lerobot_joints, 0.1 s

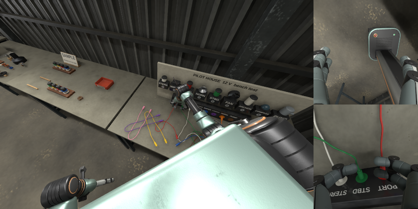R joints 10 23 86 16 -92 -35, 488 -412 86, 8 -12 -99, 84 54 0, 27, tips 0 -23 130, 12 21 131, -12 21 131. L joints -33 7 139 7 -105 91, 231 246 132, 0 -1 -100, -9 -100 1, 126, tips 0 75 145, 12 -74 147, -12 -74 147. Torso joints 906. Base. Head -26 53. Camera 116 -34 799, 54 -26 -80, -44 -90 0
{"right_j1.pos": 10.4, "right_j2.pos": 22.8, "right_j3.pos": 85.8, "right_j4.pos": 15.8, "right_j5.pos": -91.6, "right_j6.pos": -34.9, "right_grip.pos": 21, "right_thumb_x.pos": 0.0, "right_thumb_y.pos": -22.6, "right_thumb_z.pos": 129.7, "right_index_x.pos": 11.5, "right_index_y.pos": 21.1, "right_index_z.pos": 130.8, "right_middle_x.pos": -11.5, "right_middle_y.pos": 21.1, "right_middle_z.pos": 130.9, "left_j1.pos": -33.3, "left_j2.pos": 7.1, "left_j3.pos": 138.6, "left_j4.pos": 7.0, "left_j5.pos": -105.2, "left_j6.pos": 90.8, "left_grip.pos": 100, "left_thumb_x.pos": 0.0, "left_thumb_y.pos": 75.1, "left_thumb_z.pos": 145.4, "left_index_x.pos": 11.5, "left_index_y.pos": -74.1, "left_index_z.pos": 146.5, "left_middle_x.pos": -11.5, "left_middle_y.pos": -74.1, "left_middle_z.pos": 146.5, "t1.pos": 905.6, "forward.pos": 0.0, "left.pos": 0.0, "turn_left.pos": 0.0, "pan.pos": -25.8, "tilt.pos": 53.4}

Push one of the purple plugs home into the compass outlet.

{"right_j1.pos": 15.0, "right_j2.pos": 12.0, "right_j3.pos": 83.8, "right_j4.pos": 3.5, "right_j5.pos": -96.6, "right_j6.pos": -15.8, "right_grip.pos": 21, "right_thumb_x.pos": 0.0, "right_thumb_y.pos": -22.8, "right_thumb_z.pos": 129.5, "right_index_x.pos": 11.5, "right_index_y.pos": 21.5, "right_index_z.pos": 130.9, "right_middle_x.pos": -11.5, "right_middle_y.pos": 21.0, "right_middle_z.pos": 131.0, "left_j1.pos": -33.2, "left_j2.pos": 7.1, "left_j3.pos": 138.6, "left_j4.pos": 7.0, "left_j5.pos": -105.2, "left_j6.pos": 90.8, "left_grip.pos": 100, "left_thumb_x.pos": 0.0, "left_thumb_y.pos": 75.2, "left_thumb_z.pos": 145.4, "left_index_x.pos": 11.5, "left_index_y.pos": -74.1, "left_index_z.pos": 146.5, "left_middle_x.pos": -11.5, "left_middle_y.pos": -74.1, "left_middle_z.pos": 146.5, "t1.pos": 905.6, "forward.pos": -0.1, "left.pos": 0.1, "turn_left.pos": 0.0, "pan.pos": -25.8, "tilt.pos": 53.3}
